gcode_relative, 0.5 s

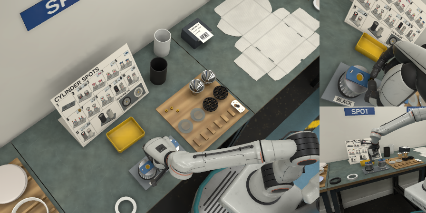R 498 295 87, 0 2 -100, 97 -25 0, 0, tips 24 52 154, 27 79 157, 9 64 89, -15 61 80, -31 59 72. Base. Camera 214 678 1566, 26 -36 -89, -76 -65 4

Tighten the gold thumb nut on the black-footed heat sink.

G91 G1 X-1.7 Y1.5 Z-0.1 A0.1 B0.1 C-46.7 S0.0
